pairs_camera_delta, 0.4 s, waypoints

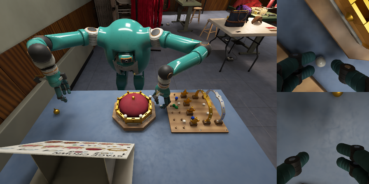R -374 18 640, 1 71 70, -27 -67 69, 40, tips 0 -29 146, 12 28 147, -12 28 147. L 135 73 764, 2 72 70, -75 -45 48, 23, tips 0 21 146, 12 -19 147, -12 -19 147. Base. Camera 1421, -2 -72 -70

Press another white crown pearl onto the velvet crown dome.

R: position x=+0 y=+0 z=+0 grip=+1 thumb thumb_x=+0 thumb_y=+0 thumb_z=+0 index index_x=+0 index_y=+0 index_z=+0 middle middle_x=+0 middle_y=+0 middle_z=+0 | L: position x=+1 y=+4 z=+3 rotation rx=+0.1 ry=-0.3 rz=-0.3 grip=-1 thumb thumb_x=+0 thumb_y=+0 thumb_z=+0 index index_x=+0 index_y=+0 index_z=+0 middle middle_x=+0 middle_y=+0 middle_z=+0 | base forward=+0 left=+0 turn_left=+0.0
